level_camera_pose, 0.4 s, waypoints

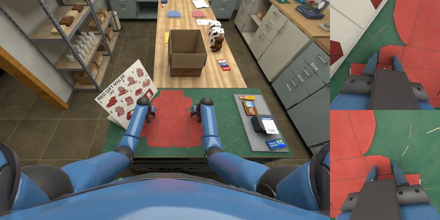R 225 832 478, -9 97 21, 100 9 1, 44. L -108 829 477, 8 97 21, 100 -8 0, 43. Base. Head 0 58. Camera 849, 0 85 53, 100 0 0
R556708370491597521600509501044 L473707369508597521600492500043 B500500500 E500500

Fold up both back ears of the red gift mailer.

R556708370491597521600509501045 L473708369508597521600492500043
